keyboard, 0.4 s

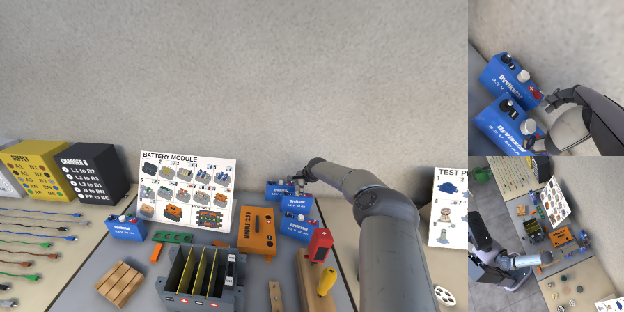R 276 533 598, -1 100 0, 11 0 99, 49, tips 12 9 105, 20 70 106, 5 71 105, -9 34 55. Base. Head -18 32. Camera 668, 0 53 85, 100 0 0

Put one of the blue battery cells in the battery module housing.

> f28 s2
